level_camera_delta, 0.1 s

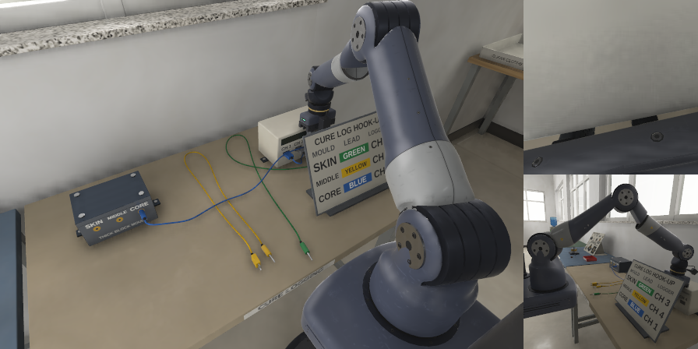R 172 588 816, -1 100 -9, 85 5 52, 30. Base. Camera 645, 0 66 75, 100 1 0

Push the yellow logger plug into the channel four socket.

R501494499500500500500 B500500500
